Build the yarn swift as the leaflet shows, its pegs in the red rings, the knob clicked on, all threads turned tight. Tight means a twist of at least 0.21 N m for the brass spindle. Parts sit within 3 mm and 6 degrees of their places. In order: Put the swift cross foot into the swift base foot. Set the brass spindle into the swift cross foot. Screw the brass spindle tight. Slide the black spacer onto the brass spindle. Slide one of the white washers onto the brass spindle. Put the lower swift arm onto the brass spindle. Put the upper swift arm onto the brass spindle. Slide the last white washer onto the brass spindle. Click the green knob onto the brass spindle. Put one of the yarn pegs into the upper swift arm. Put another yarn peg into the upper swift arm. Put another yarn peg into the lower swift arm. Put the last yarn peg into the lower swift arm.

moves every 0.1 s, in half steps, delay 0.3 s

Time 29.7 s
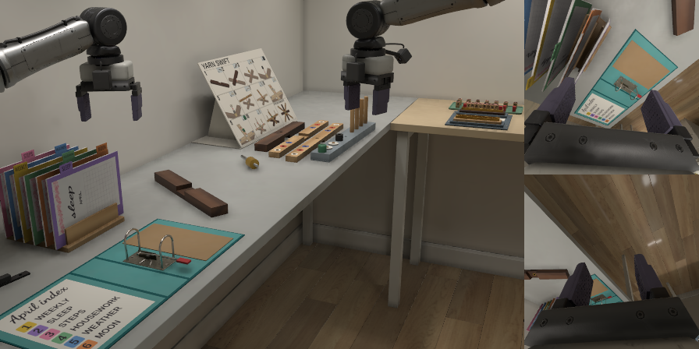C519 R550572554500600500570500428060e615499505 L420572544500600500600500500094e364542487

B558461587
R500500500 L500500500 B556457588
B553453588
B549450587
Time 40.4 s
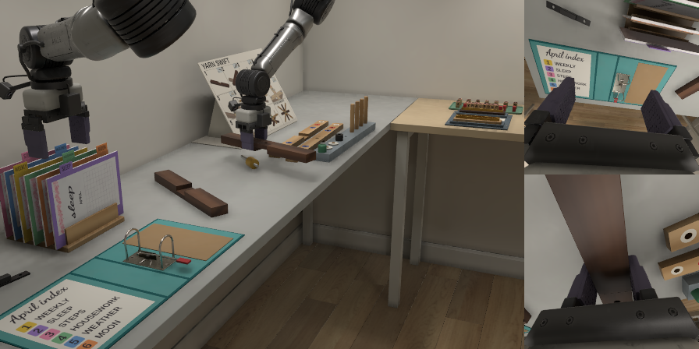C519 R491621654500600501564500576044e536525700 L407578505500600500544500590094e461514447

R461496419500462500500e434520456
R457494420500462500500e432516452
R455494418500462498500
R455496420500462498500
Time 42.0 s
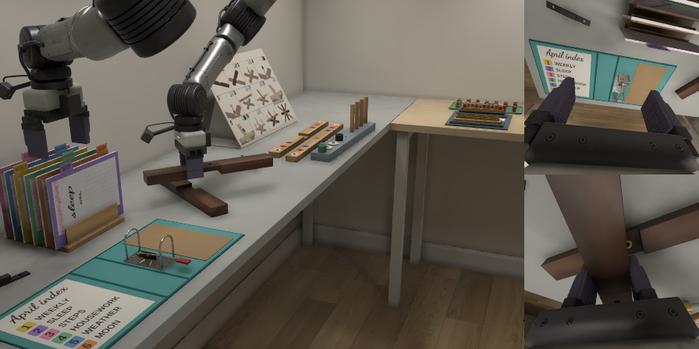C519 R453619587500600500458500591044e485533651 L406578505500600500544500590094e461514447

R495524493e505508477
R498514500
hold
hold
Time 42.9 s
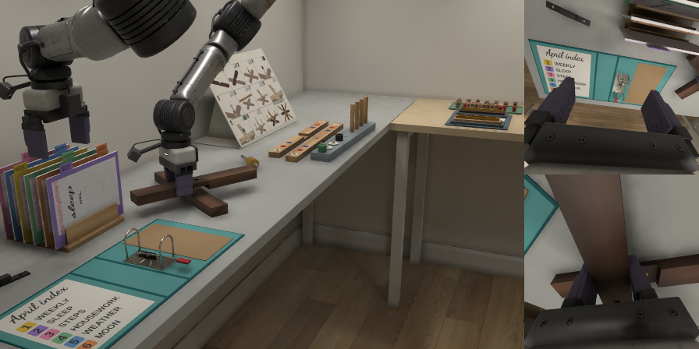C519 R448626578500600500445500584044e483535637 L407578505500600500544500590094e461514447

R471502547500500500500
R474512541
R484520525
R495524507
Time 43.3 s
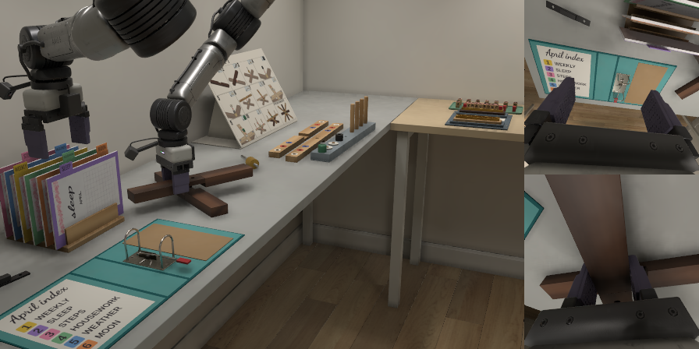C519 R445626584500600500445500584044e482534640 L407578505500600500544500590094e461514447

R498520502
R500512500
R498506502
R498506502
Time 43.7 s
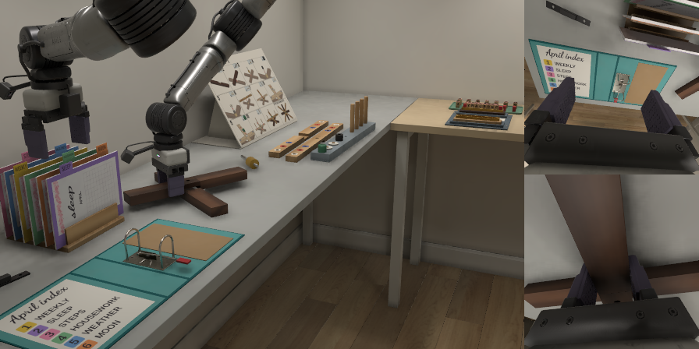C519 R442630589500600500445500584044e483535640 L407578505500600500544500590094e461514447

R500508500
R500512500
R500512500
R500508500
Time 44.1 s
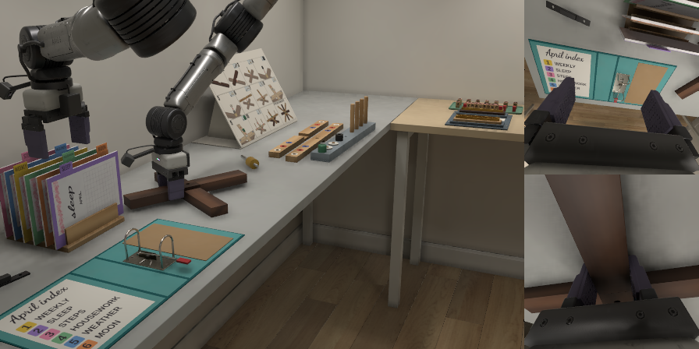C519 R441632589500600500445500584044e484536638 L407578505500600500544500590094e461514447

hold
hold
hold
R500500500500500502514
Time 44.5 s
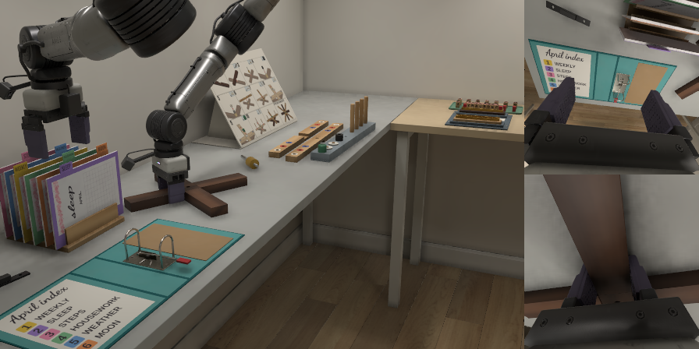C519 R441634589500600500445500584044e484537636 L407578505500600500544500590094e461514447

hold
hold
hold
hold
hold
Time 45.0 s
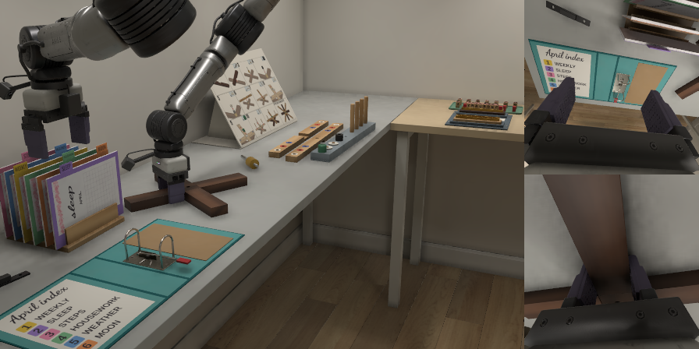C519 R441634589500600501445499584044e484537636 L407578505500600500544500590094e461514447

hold
hold
R500494500
R500484500
R500470502e486484526
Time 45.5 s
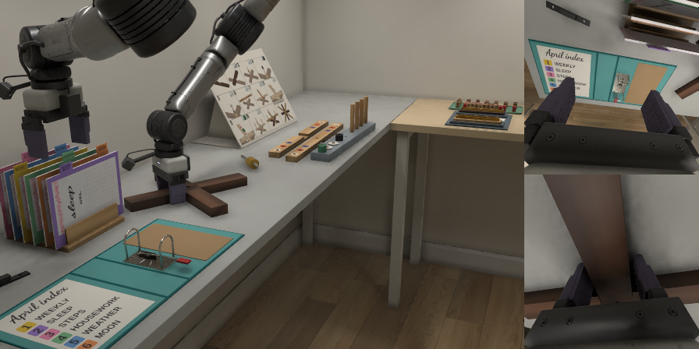C519 R441634589499600500445499584058e485537636 L407578505500600500544500590094e461514447

R502456502500500498500
R508452511501506496472
R516458522503516493500
R524470537506524489500
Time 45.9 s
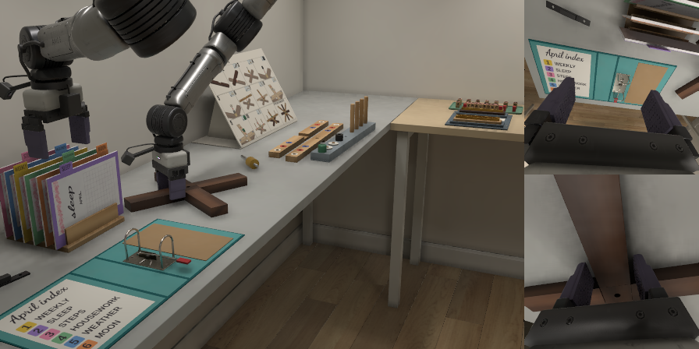C519 R442630589499600500445499584058e483535639 L407578505500600500544500590094e461514447

R529480546508530485500
R532488552507534483500
R535492553505536483500e515496544
R537494553505536483500
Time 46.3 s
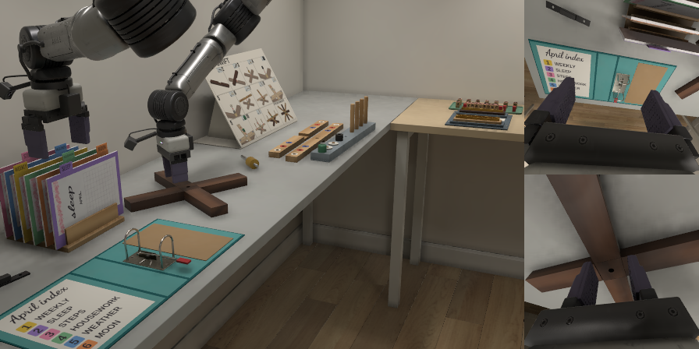C519 R445622594505600503456500590039e482532648 L407578505500600500544500590094e461514447

R537492553503536481500
R539494553503536481500
R537494553501536482500
R534494549499536482500
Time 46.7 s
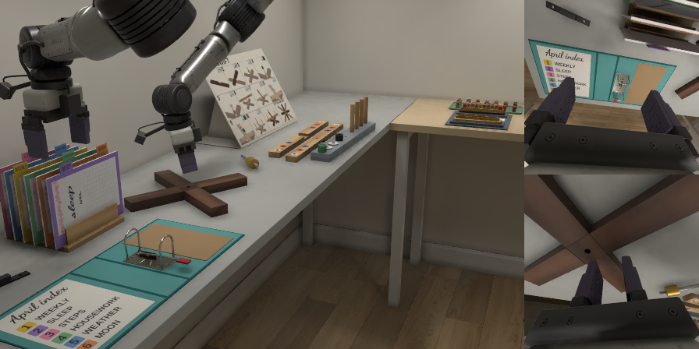C519 R452620605518598504481499598030e485531657 L406578505500600500544500590094e461514447

R534492551499536480500
R536492551499536480500e529494546
R536492549497536482500
R534492549495536483500
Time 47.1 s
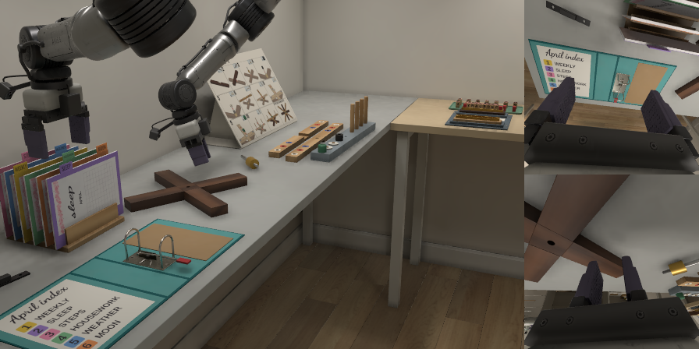C519 R460618616532595498507500600030e492531667 L407578505500600500544500590094e461514447

R536492549493536483500
R536492549493536483500
R534492547491536483500
R532492548489536483500
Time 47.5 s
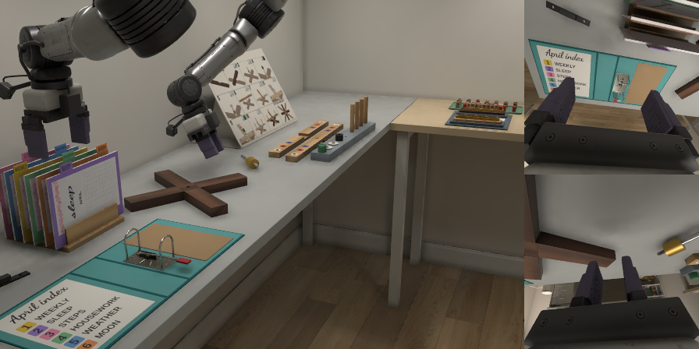C519 R467616627542590485533500594030e499531677 L407578505500600500544500590094e461514447

R532494548490536485500
R532492548490536485500
R532492548488536486500e548488533
R532492548488536486500
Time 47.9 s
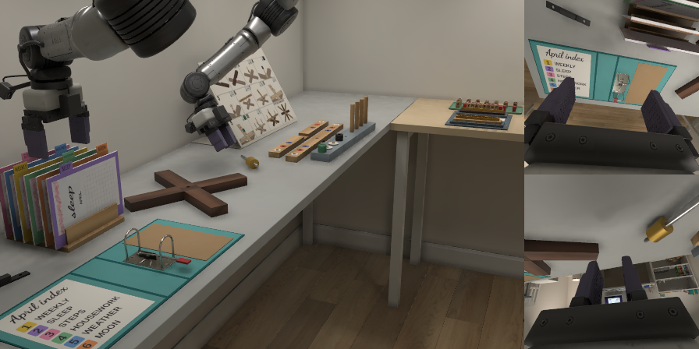C519 R474615637546583468557500582030e509530685 L407578505500600500544500590094e461514447

R530492548486536488500
R529494546486534490500
R527498544486532490500
R524510537487528492500
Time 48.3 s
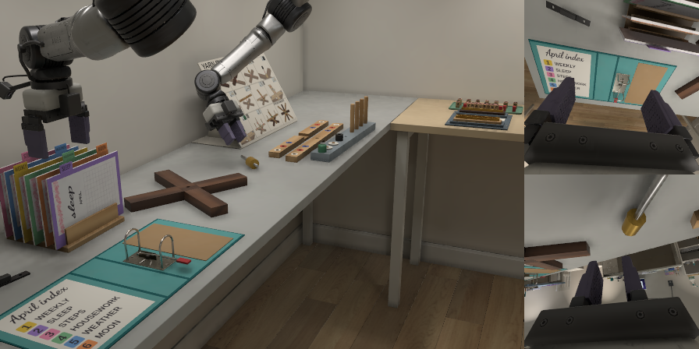C519 R481613647543575449576500565030e519528692 L406578506500600500544500590094e461513447

R519524529489522496500
R511530519493514497500
R503528508
R500520500500502500500
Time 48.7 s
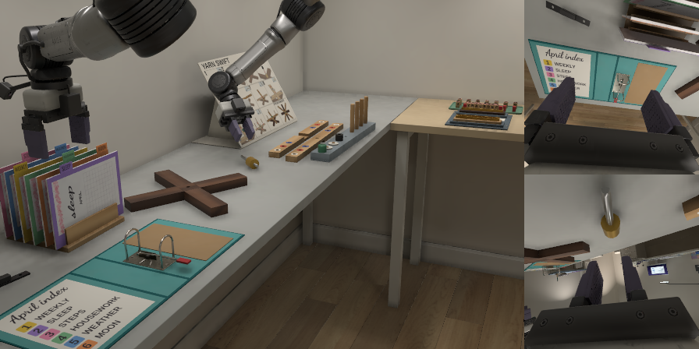C519 R486614655535566434589500546030e529528696 L407578506500600500544500590094e461514447

hold
R502504500
hold
hold
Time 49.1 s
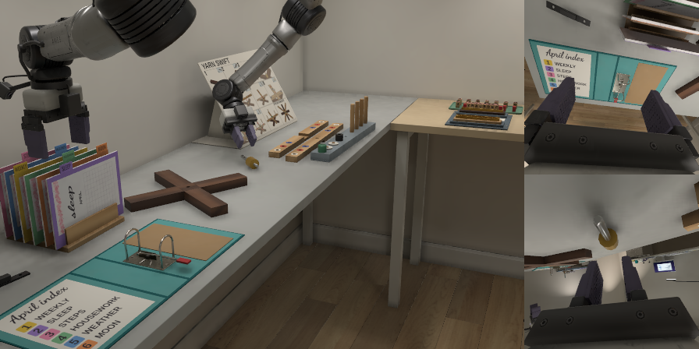C519 R487619657532565431591500542030e530531693 L406578505500600500544500590094e461514447

hold
R498508500
R498522498500498500500
R498540498
R497550496
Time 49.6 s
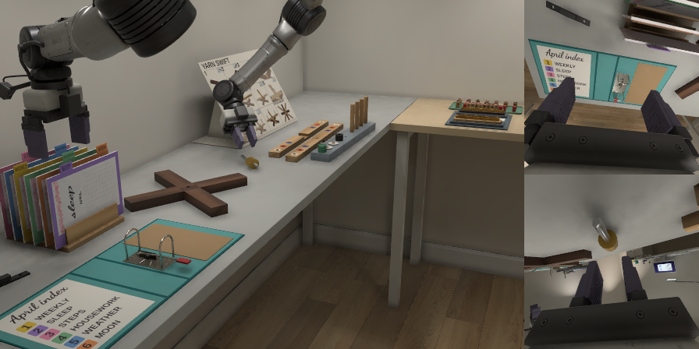C519 R487619657532565431591500542030e530531693 L407578505500600500544500590094e461514447

R500544498
R500530498
R500516502
hold
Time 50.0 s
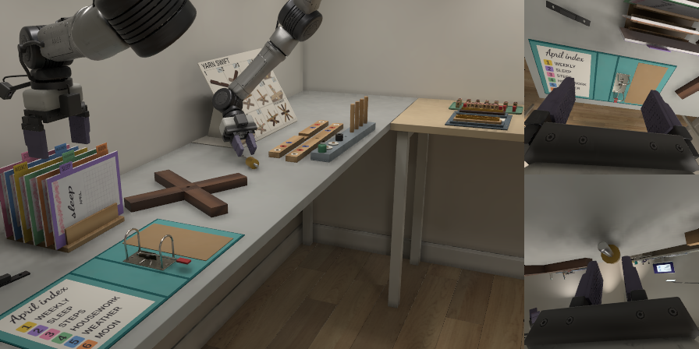C519 R487626657533565431590500543030e526535687 L407578505500600500544500590094e461514447

hold
R500500500500500500470
hold
hold
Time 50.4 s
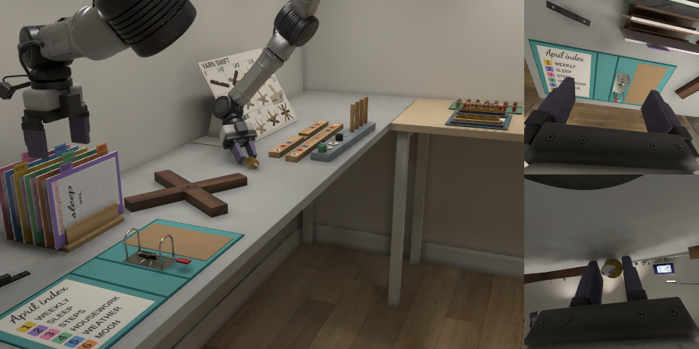C519 R487630657533565431590500543030e524538684 L407578505500600500544500590094e461514447

hold
hold
hold
hold
hold
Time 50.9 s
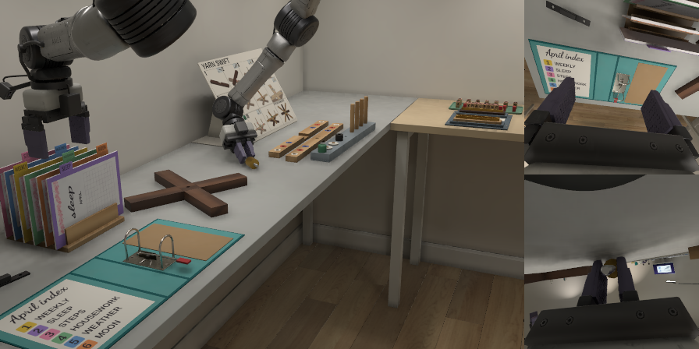C519 R487630657533565431590500543013e524538684 L407578505500600500544500590094e461514447

R500498500
R500490500
R500478500
R496464499502498500500e511476533
R491456495504496501500e510470539
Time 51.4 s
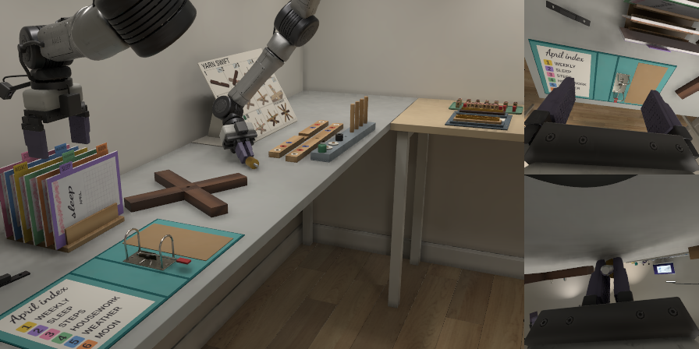C519 R487630657533565431590500543010e524538684 L407578505500600500544500590094e461514447

R482458487511494506500
R474466478518492509500
R463476467524488512500
R456482464527486516500
